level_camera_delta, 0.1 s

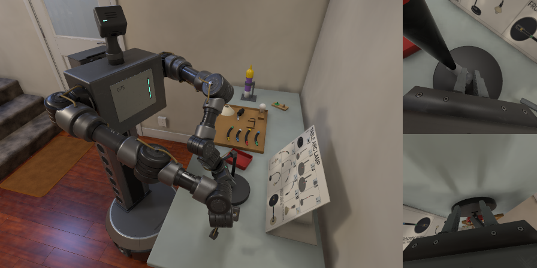R 104 814 546, 18 74 65, -97 0 26, 44. L 144 812 681, 54 84 8, 15 0 -99, 16. Base. Camera 863, 0 62 79, 100 0 0

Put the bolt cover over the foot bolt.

R500500500500500500500 L498503502500500501484 B500500500
